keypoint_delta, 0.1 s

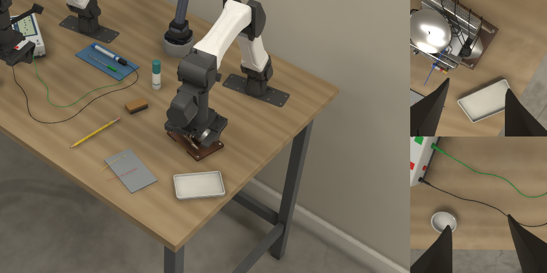R -468 1217 1538, 0 100 6, 88 3 -47, 75. L 57 1228 1266, 3 100 5, 86 0 -51, 75. Camera 2188, 3 70 71, 100 -5 0

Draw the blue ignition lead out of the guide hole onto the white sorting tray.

L500500500489500507511500493
